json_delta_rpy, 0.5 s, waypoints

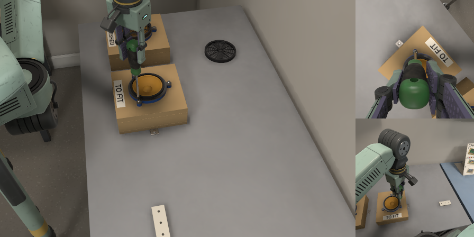R 491 -62 262, 0 0 -100, -32 95 0, 31. Base. Camera 124 -688 873, 40 50 -77, 78 -63 0

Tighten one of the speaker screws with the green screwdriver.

{"arm": {"position": {"x": 2.3, "y": 1.0, "z": 0.0}, "rotation": {"roll": 0.0, "pitch": 0.1, "yaw": 66.1}, "grip": 0.15}, "base": {"forward": 0.0, "left": 0.1, "turn_left": 0.0}}
